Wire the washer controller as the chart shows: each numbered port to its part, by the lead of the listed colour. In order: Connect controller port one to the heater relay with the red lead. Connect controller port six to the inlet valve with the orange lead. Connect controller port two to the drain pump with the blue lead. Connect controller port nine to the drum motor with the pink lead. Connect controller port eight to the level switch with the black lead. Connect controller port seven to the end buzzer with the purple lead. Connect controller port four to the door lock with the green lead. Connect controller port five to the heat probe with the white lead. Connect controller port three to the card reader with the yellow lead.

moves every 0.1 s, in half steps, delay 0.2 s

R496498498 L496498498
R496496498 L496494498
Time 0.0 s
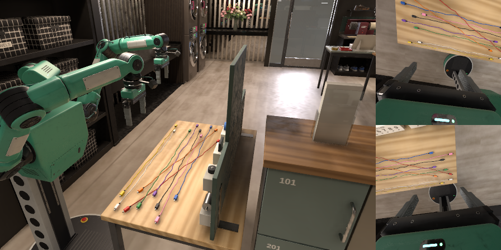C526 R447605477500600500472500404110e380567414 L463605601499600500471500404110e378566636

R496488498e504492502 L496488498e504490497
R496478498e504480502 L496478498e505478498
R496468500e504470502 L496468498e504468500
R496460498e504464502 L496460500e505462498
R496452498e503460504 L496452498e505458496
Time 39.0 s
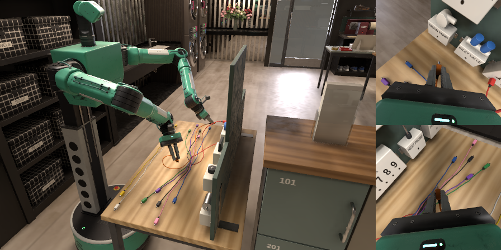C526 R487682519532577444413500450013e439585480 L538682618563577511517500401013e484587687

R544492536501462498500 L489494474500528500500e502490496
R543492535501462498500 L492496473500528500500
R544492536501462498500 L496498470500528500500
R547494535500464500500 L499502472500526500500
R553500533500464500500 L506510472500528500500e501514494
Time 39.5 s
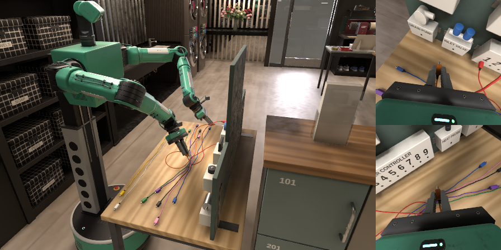C526 R499680529550576459436500423013e442582484 L536682611564577494492500400013e484585688

R557506529500464500500 L514520471500526500500e499526497
R566520520503466499500 L526530473500520500500e503534481
R573532508503470499500 L537536474500512500500e508530468
R575542493501480498500 L541540479500508500500e511526458
R568546485501488498500e504550518 L539540483501506498500
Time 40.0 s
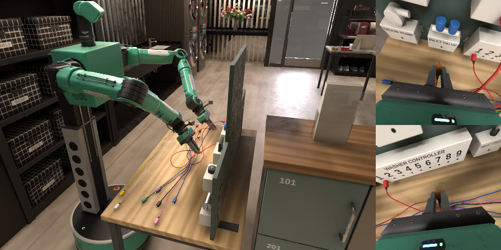C526 R517684535560577476463500407013e444583488 L542688604561577482472500404013e485590685

R555540482501492498500e499560511 L534530489
R540532485e497550510 L523520492500502500500
R519516490500498500500e500530509 L509508496
Re502510508 L501500498
R496498498
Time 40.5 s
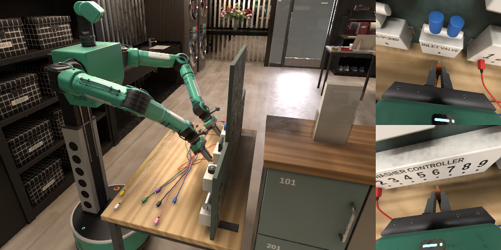C526 R531694532561576480469500405013e444594492 L550696601561577480469500405013e486595678

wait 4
R496498498
hold
hold
hold
R509492491 L513494498
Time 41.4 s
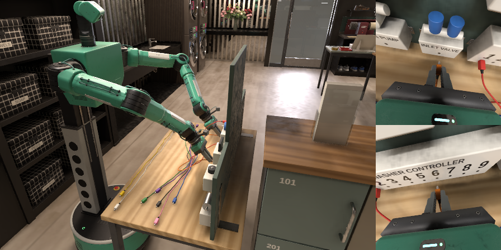C526 R531694532561576480469500405013e444594492 L550696601561577480469500405013e486595678

R522488485 L527488496
R524488486 L531490494
R519494490 L522494494
R518496492501500498500 L515496493
R518498492 L518498492499502497500
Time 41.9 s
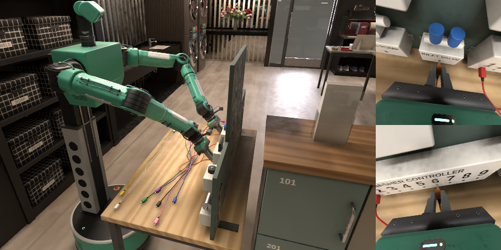C526 R535692529561577480470500405013e445593493 L556695600561577480469500405013e487594675

R521498491 L523498492
R525498488 L525496491
R524498490 L524496490
hold
R507498495 L509496496e502500492
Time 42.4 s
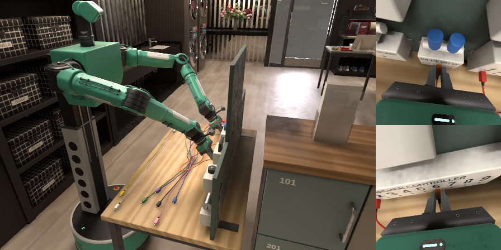C526 R538692529561577481469500405013e445594494 L558695600560577480469500405013e488594673

R501498498 L501498498
R496498498 L498498499499500497500
R496498500 L496498500
hold
hold
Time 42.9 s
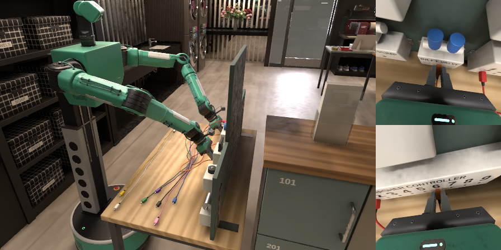C526 R538692529562576481469500405013e445594493 L558695600561577480468500405013e488593674

hold
hold
R494496499 L496498500
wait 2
R494496499500500500515 L494498499500500500515
hold
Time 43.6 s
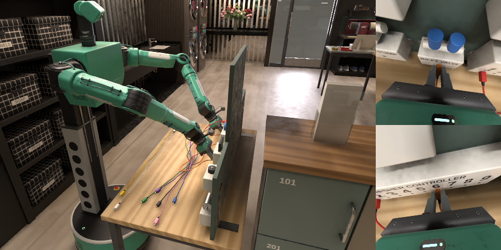C526 R538692529562576481470500405013e445594493 L558695600561576479468500405013e488594674

hold
L497496501
hold
hold
R495496502 L496494500
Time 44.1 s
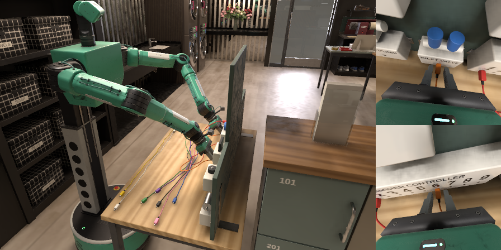C526 R537692528562576481470500405028e445594493 L557695600561576479468500405028e487594674

R478478506 L479478505
R458458509 L459458512
R438442509500504500500 L442440523500496500500
R423436508500508500500 L432430529500492500500e488460551
R411438499499514502500 L428430540500484500500e486458551
